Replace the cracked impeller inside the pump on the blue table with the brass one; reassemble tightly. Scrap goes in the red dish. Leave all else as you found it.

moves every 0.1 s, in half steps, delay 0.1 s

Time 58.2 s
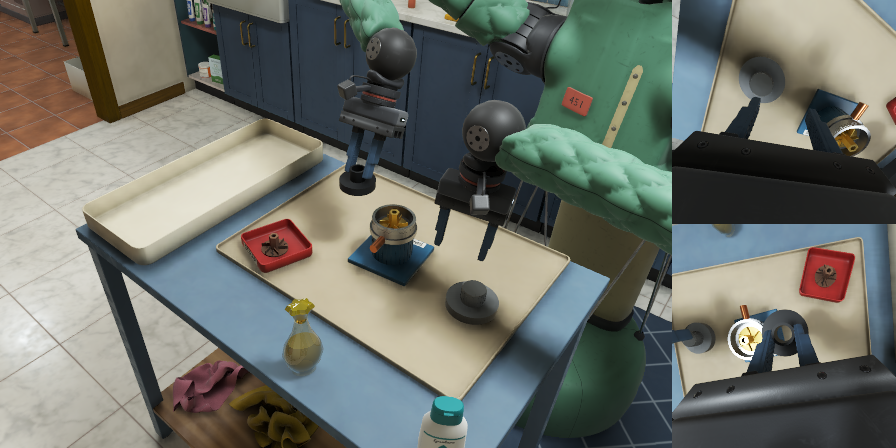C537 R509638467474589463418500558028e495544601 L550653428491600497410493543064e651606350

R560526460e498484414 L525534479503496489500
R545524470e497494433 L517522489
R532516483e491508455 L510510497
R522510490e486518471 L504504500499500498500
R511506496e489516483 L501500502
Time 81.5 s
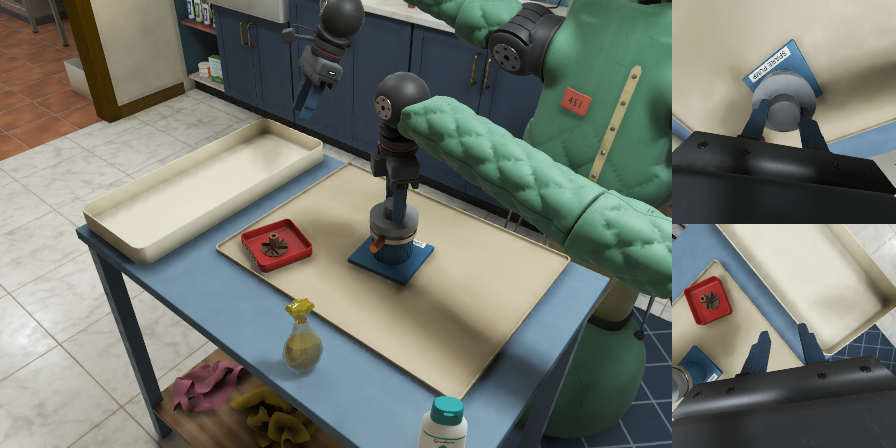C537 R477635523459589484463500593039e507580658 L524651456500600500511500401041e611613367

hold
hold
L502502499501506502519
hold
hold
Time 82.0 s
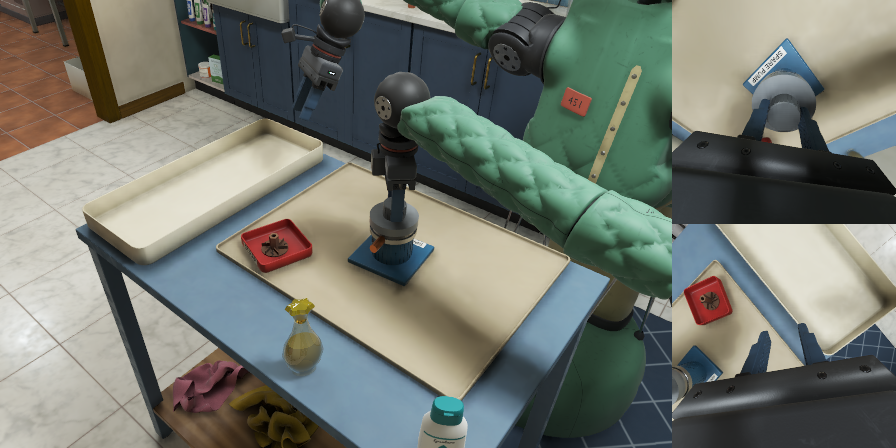C537 R477635523459590484463500593039e507580658 L524651456500600500503500400048e611613367

hold
L503496501
L503484501
L504468500
L508450498499500503500
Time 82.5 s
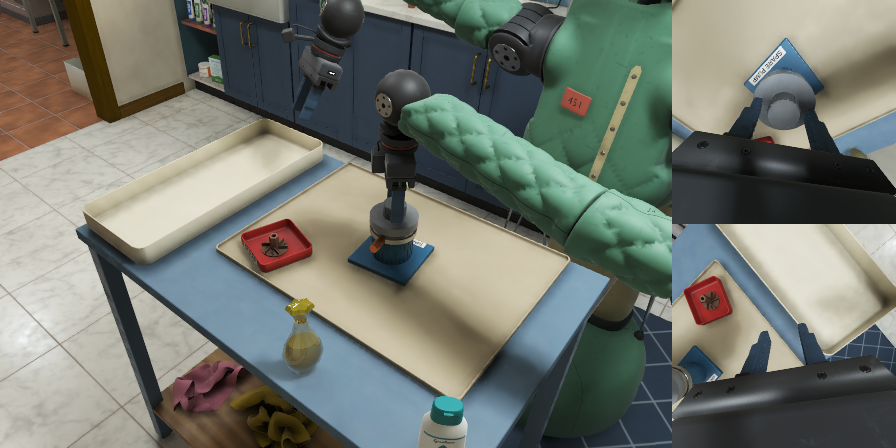C537 R477635523459590484463500593039e507580658 L524649456500600500501500400059e612613367

L514436497498500508500
L527440492494500519500
L541452487493500529500
L548460483492500536500
L548462483492500536500
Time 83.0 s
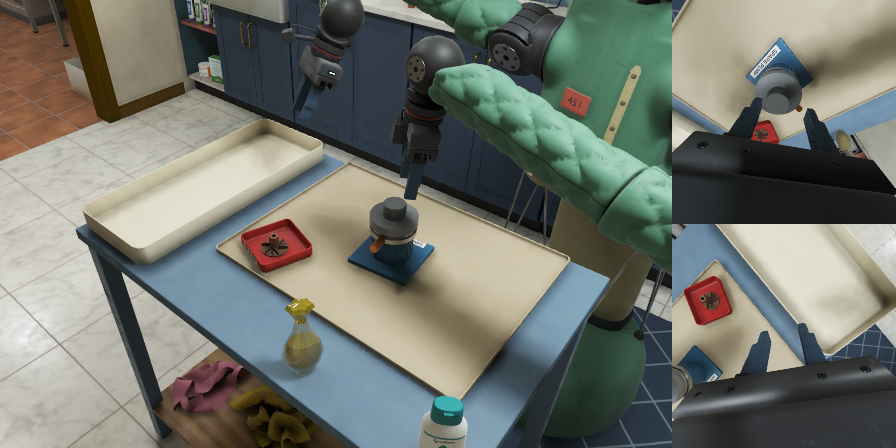C537 R477635523459589483463500593039e507580658 L530635454484599497501497400059e618606364

L542466486493500533500
L539470488493500529500e552484478
L531474490495500523500
L527480492496500518500
L519486494498500513500
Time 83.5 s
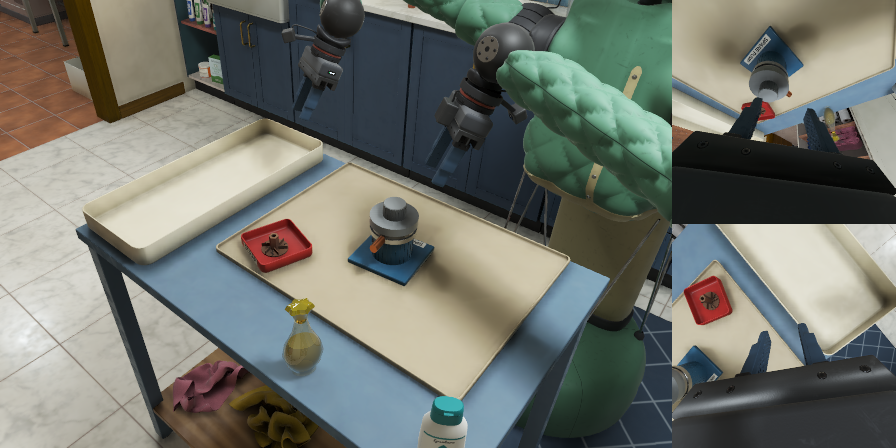C537 R477635523459590483463500593039e507580658 L539627451459591491503492400059e633602356

L513492495498500508500
hold
hold
hold
L503502501501500502500
hold
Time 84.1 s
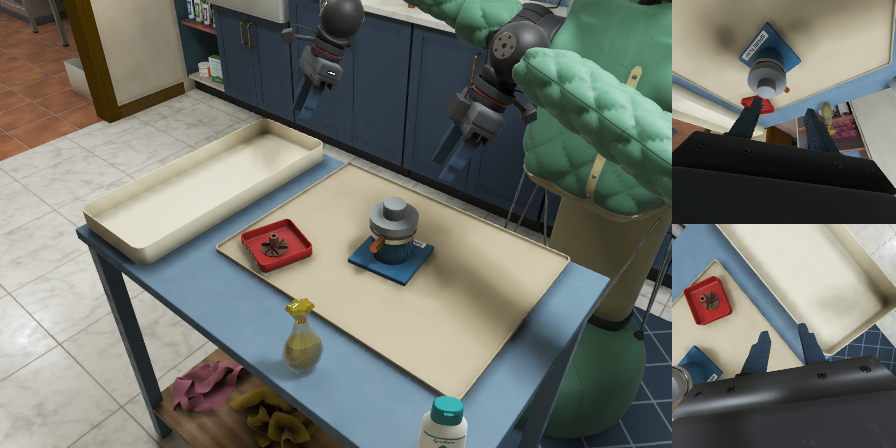C537 R477635523459590484463500593039e507580658 L541625450454588490503490401059e637601355

L504500498
L504500498
hold
hold
hold
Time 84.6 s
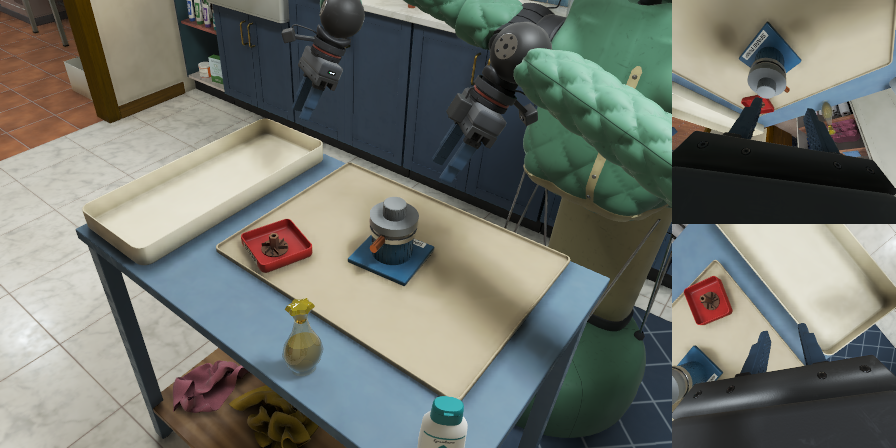C537 R477635523459590484463500593039e507580658 L541625450454588490503491400059e638602355

hold
hold
hold
hold
hold
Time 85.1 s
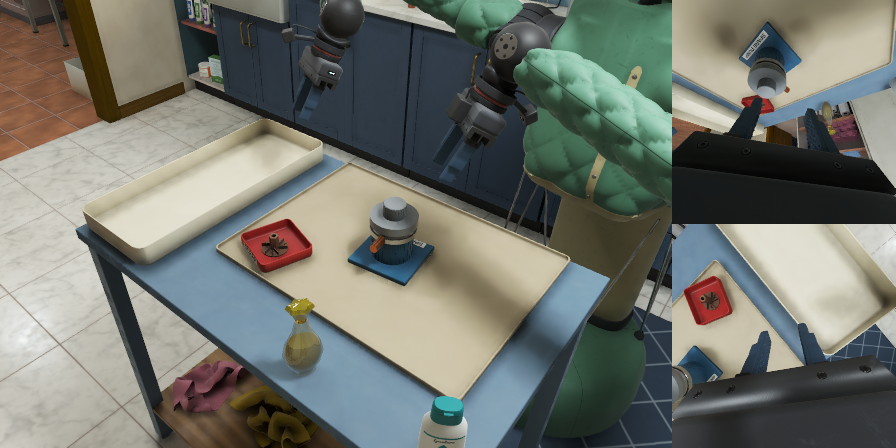C537 R477635523459590484463500593039e507580658 L541625450454588490503491400059e638602355

done
